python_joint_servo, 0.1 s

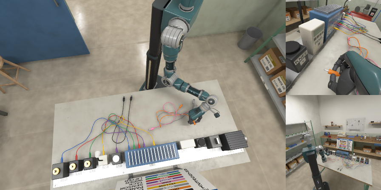R joints 9 7 6 94 -39 -108 127, 435 -385 56, 28 -30 -91, -74 -68 -1, 1, tips 17 35 106, 18 56 108, 7 45 62, -10 43 56, -22 42 51. Torso joints 806. Base. Camera 224 -774 1142, -19 34 -92, 87 50 1
arm.servo_j([0.154, 0.119, 0.113, 1.633, -0.676, -1.881, 2.220])
arm.gripper.move(0.001)
arm.move_thumb(0.017, 0.035, 0.106)
arm.move_index(0.018, 0.056, 0.108)
arm.move_middle(0.007, 0.045, 0.062)
arm.move_ring(-0.010, 0.043, 0.056)
arm.move_little(-0.022, 0.042, 0.051)
torso.move(0.806)
base.move(0.000, 0.000, 0.000)

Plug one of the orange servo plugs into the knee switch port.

arm.servo_j([0.229, 0.115, 0.151, 1.488, -0.687, -1.863, 2.292])
arm.gripper.move(0.000)
arm.move_thumb(0.019, 0.045, 0.101)
arm.move_index(0.020, 0.047, 0.102)
arm.move_little(-0.022, 0.041, 0.051)
